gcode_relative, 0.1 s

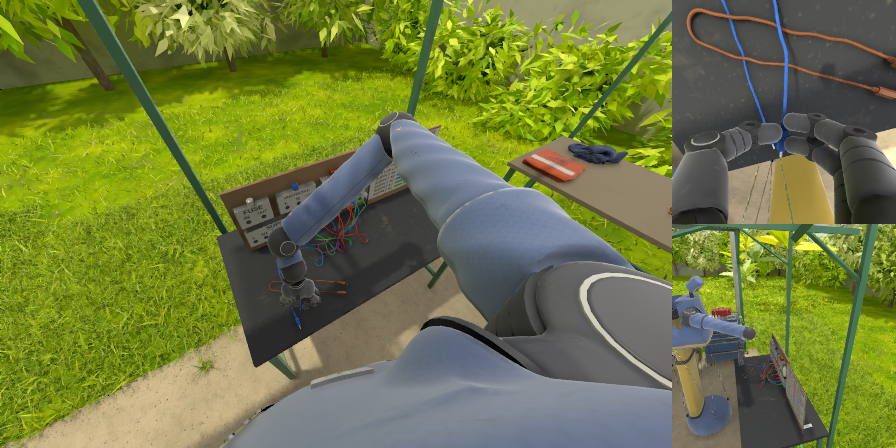R 486 -47 63, 0 2 -100, -26 -97 -2, 1, tips 0 -14 159, 15 8 160, -15 11 160. Base. Head -23 49. Camera 129 -36 914, 60 -26 -76, -40 -92 0

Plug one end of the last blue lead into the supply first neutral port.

G91 G1 X11.8 Y2.7 Z5.3 A0.0 B-0.2 C-7.7 S0.0
